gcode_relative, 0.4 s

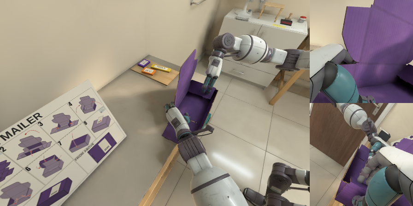R 686 -94 866, -1 17 -99, -9 98 17, 35, tips 23 33 152, 30 85 153, 6 92 153. L 745 112 826, 19 -80 -57, -93 3 -35, 55, tips 30 -23 153, 29 -100 155, 6 -96 154. Base. Camera 581 588 1416, 38 -56 -74, -82 -58 2

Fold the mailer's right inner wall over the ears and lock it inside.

T1 G91 G1 X0.0 Y0.0 Z0.0 A0.0 B0.0 C0.0 S34.8
T1 M100 (thumb) -2.0 -17.7 5.6
T1 M100 (index) 0.1 11.1 3.3
T1 M100 (middle) 0.0 4.7 1.6
T2 G91 G1 X0.0 Y0.0 Z0.0 A0.0 B0.0 C0.0 S58.7
